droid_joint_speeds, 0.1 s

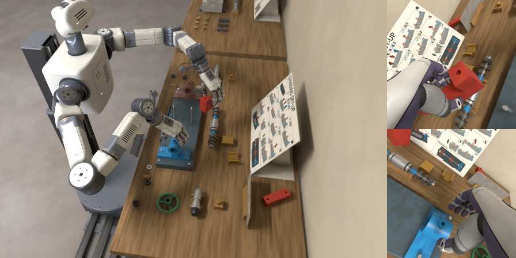R joints 65 59 -55 130 -123 88 -116, 487 -203 154, -1 8 -100, 100 1 -1, 59, tips 15 10 125, 21 84 125, 4 84 126, -12 84 121, -28 86 109. L joints 85 27 -72 91 69 -73 26, 614 21 187, 0 0 -100, -80 60 0, 28, tips 19 -31 125, 24 -75 126, 3 -73 125, -12 -85 121, -28 -87 109. Torso joints 640. Base. Camera 689 -1043 1145, -9 67 -74, 99 14 0

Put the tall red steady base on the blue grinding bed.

[0.01, 0.01, 0.01, 0.00, 0.02, 0.00, 0.00, 0.39, 0.000, 0.000, 0.000, 0.000, 0.000, 0.000, 0.000, 0.000, 0.000, 0.000, 0.000, 0.000, 0.000, 0.000, 0.000, 0.06, 0.06, 0.16, 0.08, 0.52, -0.07, -0.58, 0.86, 0.000, 0.000, 0.000, 0.000, 0.000, 0.000, 0.000, 0.000, 0.000, 0.000, 0.000, 0.000, 0.000, 0.000, 0.000, -0.005, 0.000, 0.000, 0.00]
